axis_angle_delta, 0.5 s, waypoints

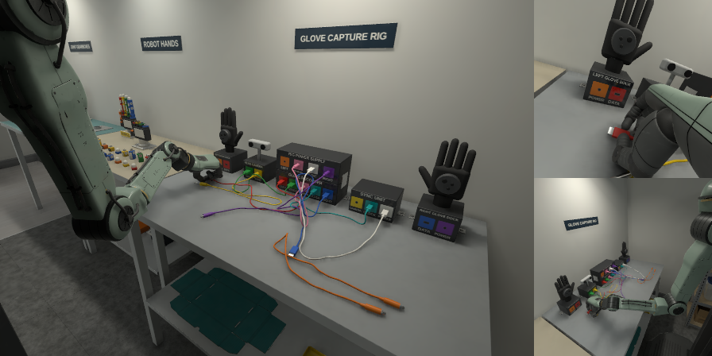R 637 234 7, 38 18 -91, 89 -35 30, 0, tips 23 44 127, 23 74 134, 8 52 89, -13 48 80. Base. Camera -71 -559 467, 74 53 -40, 59 -81 1

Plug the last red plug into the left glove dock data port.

position: -0.1 -0.1 -0.4; rotation: -0.14 0.99 -0.04 0.2; thumb: -0.1 -0.2 0.2; index: 0.1 -0.7 -0.4; middle: 0.0 0.1 0.0; ring: 0.0 0.0 0.0
base: 0.0 0.0 0.0
